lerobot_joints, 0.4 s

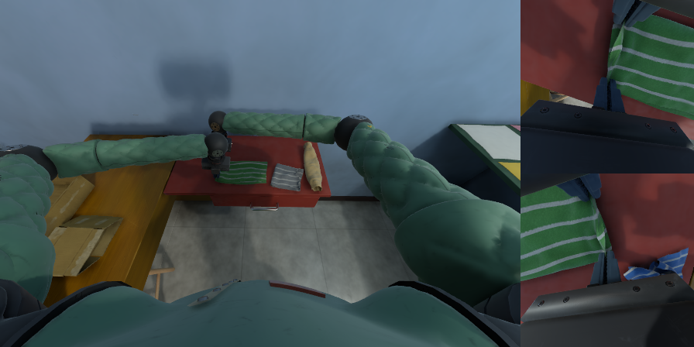R joints 73 11 -92 86 81 -75 -107, 725 208 798, -9 18 -98, -3 98 19, 3. L joints 68 49 -91 120 60 -92 76, 628 204 795, 8 19 -98, 4 -98 -19, 4. Torso joints 683. Base. Head 0 52. Camera 141 5 1435, 61 0 -79, 0 -100 0
{"right_j1.pos": 72.6, "right_j2.pos": 10.8, "right_j3.pos": -91.5, "right_j4.pos": 86.1, "right_j5.pos": 80.6, "right_j6.pos": -74.9, "right_j7.pos": -107.3, "right_grip.pos": 3, "left_j1.pos": 67.7, "left_j2.pos": 48.5, "left_j3.pos": -91.0, "left_j4.pos": 120.3, "left_j5.pos": 60.1, "left_j6.pos": -91.9, "left_j7.pos": 75.6, "left_grip.pos": 3, "t1.pos": 683.3, "forward.pos": 0.0, "left.pos": 0.0, "turn_left.pos": 0.0, "pan.pos": -0.1, "tilt.pos": 51.6}

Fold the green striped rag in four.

{"right_j1.pos": 73.2, "right_j2.pos": 14.1, "right_j3.pos": -88.9, "right_j4.pos": 90.4, "right_j5.pos": 81.7, "right_j6.pos": -74.5, "right_j7.pos": -106.9, "right_grip.pos": 5, "left_j1.pos": 69.9, "left_j2.pos": 46.2, "left_j3.pos": -90.0, "left_j4.pos": 121.2, "left_j5.pos": 62.5, "left_j6.pos": -97.6, "left_j7.pos": 76.9, "left_grip.pos": 4, "t1.pos": 683.4, "forward.pos": -0.1, "left.pos": 0.0, "turn_left.pos": 0.0, "pan.pos": 0.1, "tilt.pos": 51.5}
